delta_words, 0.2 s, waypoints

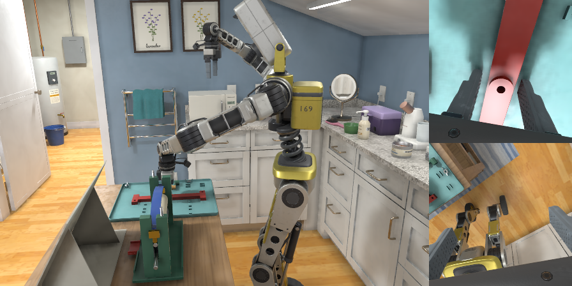R -16 154 1685, 0 100 0, 25 0 97, 110. L -204 617 1321, 0 100 0, 9 0 -100, 44. Base. Camera 635, -1 28 96, 100 2 0

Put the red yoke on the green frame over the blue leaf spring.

L right 0 close 40 B500500500
